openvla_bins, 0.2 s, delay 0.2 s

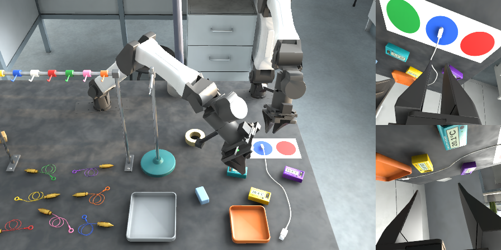R 162 110 1067, 67 69 28, 34 -62 71, 62. L 263 15 1180, -10 93 34, 99 5 16, 22. Camera 897, 1 -73 -68

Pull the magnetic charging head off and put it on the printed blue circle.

128 128 128 128 128 128 212 129 127 128 129 128 128 74
